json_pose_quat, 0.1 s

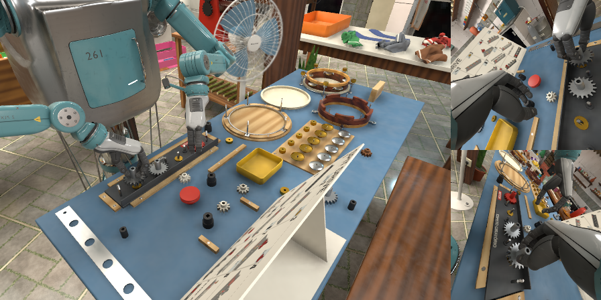R 341 -125 63, 0 -1 -100, 57 82 0, 9, tips 15 35 124, 24 59 125, 6 59 125. L 423 36 102, 0 0 -100, -74 67 0, 22, tips 15 -28 125, 24 -65 126, 7 -66 126. Base. Camera 885 -393 560, -50 62 -60, 77 64 1
{"right": {"position": [0.341, -0.125, 0.063], "rotation": [0.001, 0.298, 0.954, -0.002], "gripper": 0.009, "thumb": [0.015, 0.035, 0.124], "index": [0.024, 0.059, 0.125], "middle": [0.006, 0.059, 0.125]}, "left": {"position": [0.423, 0.036, 0.102], "rotation": [0.002, 0.407, -0.913, 0.001], "gripper": 0.022, "thumb": [0.015, -0.028, 0.125], "index": [0.024, -0.065, 0.126], "middle": [0.007, -0.066, 0.126]}, "base": [0.000, 0.000, 0.000]}

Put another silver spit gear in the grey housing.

{"right": {"position": [0.342, -0.125, 0.058], "rotation": [0.003, 0.294, 0.956, 0.004], "gripper": 0.000, "thumb": [0.016, 0.049, 0.120], "index": [0.023, 0.052, 0.122], "middle": [0.006, 0.052, 0.122]}, "left": {"thumb": [0.016, -0.028, 0.125], "index": [0.023, -0.065, 0.126], "middle": [0.007, -0.065, 0.126]}}
